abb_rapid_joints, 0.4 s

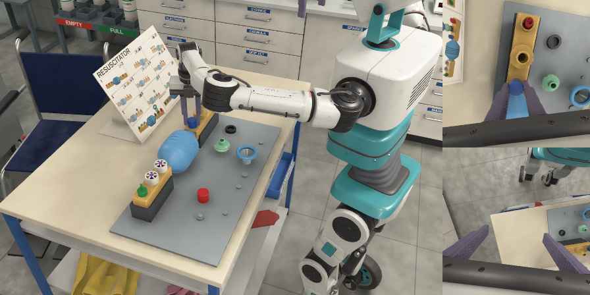R joints 145 37 -112 89 -48 105 -132, 406 -211 403, 0 0 -100, 0 100 0, 128. L joints 101 40 -107 77 -79 83 -19, 553 273 118, 0 0 -100, -80 -59 0, 32. Torso joints 400. Base. Camera -293 1119 984, 50 -59 -64, -77 -64 -1
T_ROB_R: MoveAbsJ [145.1,37.4,-112.3,88.5,-48.1,105.0,-131.8], vmax, fine, tool0;
T_ROB_R: g_MoveTo 128.0;
T_ROB_L: MoveAbsJ [101.5,40.2,-106.5,76.6,-79.3,83.2,-19.0], vmax, fine, tool0;
T_ROB_L: g_MoveTo 31.9;
Set_torso [399.7];
Set_base [0.0,0.0,0.0];

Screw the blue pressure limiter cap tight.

T_ROB_R: MoveAbsJ [145.1,37.4,-112.3,88.6,-48.1,104.9,-131.7], vmax, fine, tool0;
T_ROB_L: MoveAbsJ [100.2,40.4,-104.5,76.4,-80.4,84.2,-74.0], vmax, fine, tool0;
T_ROB_L: g_MoveTo 24.0;
Set_base [-0.2,0.0,0.0];
